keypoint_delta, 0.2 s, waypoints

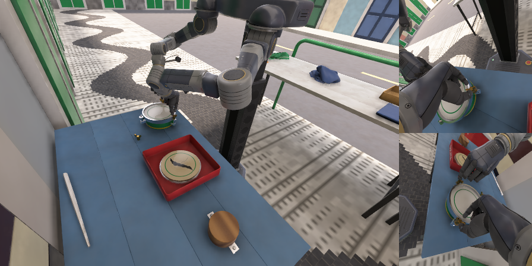R -169 479 881, 0 100 1, 8 1 -100, 6, tips 15 32 124, 15 63 125, 7 44 73, -10 40 64, -21 40 58. L -91 478 735, 0 100 -1, -24 0 -97, 6, tips 15 -32 124, 16 -62 126, 6 -44 74, -10 -40 66, -22 -39 59. Base. Camera 577, 4 64 77, 100 -7 0

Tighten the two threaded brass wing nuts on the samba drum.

R499500501490500493512499500t500500500i500499500m500500500r500500500l500500500 L502500500511501496486501505t500501500i500500500m500500500r500500501l500500500 B500500500
